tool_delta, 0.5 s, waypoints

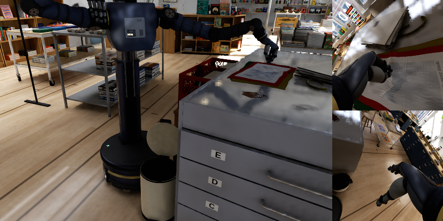R -297 89 1200, 0 100 0, 39 0 -92, 96, tips 15 -12 123, 21 106 124, 4 106 125, -13 107 122, -28 104 102. L 598 317 1402, 1 100 0, -100 1 8, 0, tips 13 -43 123, 22 -51 126, 3 -51 126, -13 -51 122, -28 -53 110. Camera 1310, 1 42 91, 100 -1 0

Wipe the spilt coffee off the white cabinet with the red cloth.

R500499500 L498502510500500501596t501556500i499445498m501449502r500446501l498454496
